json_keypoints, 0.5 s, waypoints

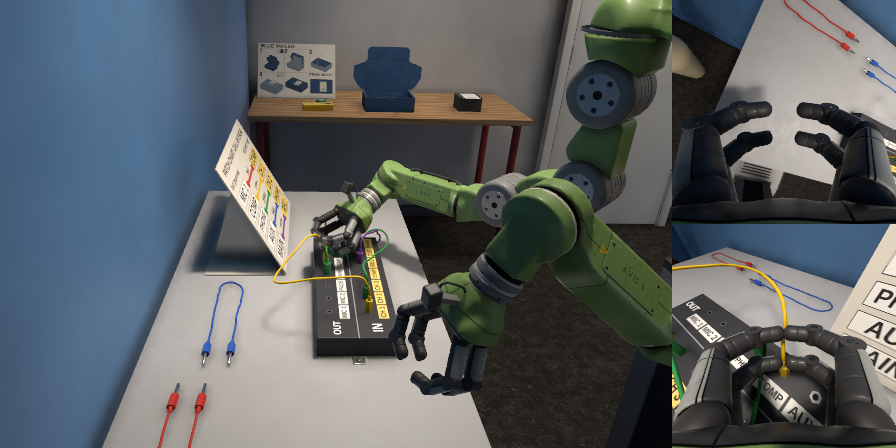R 556 -398 93, 70 57 -43, 63 -78 0, 0, tips 18 -6 131, 18 7 131, -18 8 130, -18 -9 130. L 458 168 210, 49 -5 -87, 34 -91 25, 23, tips 18 20 130, 18 -20 130, -18 -20 131, -18 20 131. Base. Camera 605 718 678, -7 -90 -43, -100 6 3
{"right": {"points": [471.6, -466.0, 145.1, 549.2, -389.9, 93.3, 561.8, -405.4, 93.2], "thumb": [18.3, -6.0, 130.7], "index": [18.4, 7.0, 131.1], "middle": [-18.4, 8.1, 130.2], "ring": [-18.4, -9.3, 130.4]}, "left": {"points": [398.9, 173.9, 314.6, 465.3, 147.9, 215.7, 450.4, 187.3, 204.9], "thumb": [18.2, 19.7, 130.5], "index": [18.4, -19.8, 130.3], "middle": [-18.4, -20.2, 130.7], "ring": [-18.4, 20.3, 130.8]}, "base": [0.0, 0.0, 0.000]}

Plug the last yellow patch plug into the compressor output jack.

{"right": {"points": [471.4, -466.0, 142.7, 548.2, -389.4, 90.3, 561.2, -405.3, 90.1], "thumb": [18.3, -4.5, 127.2], "index": [18.4, 1.5, 125.6], "middle": [-18.4, 3.1, 125.8], "ring": [-18.4, -3.2, 126.0]}, "left": {"points": [400.5, 172.3, 314.4, 466.8, 146.4, 215.4, 451.8, 185.9, 204.6], "thumb": [18.2, 20.6, 130.5], "index": [18.4, -21.1, 130.3], "middle": [-18.4, -20.4, 130.7], "ring": [-18.4, 20.7, 130.6]}, "base": [0.1, 0.3, 0.000]}
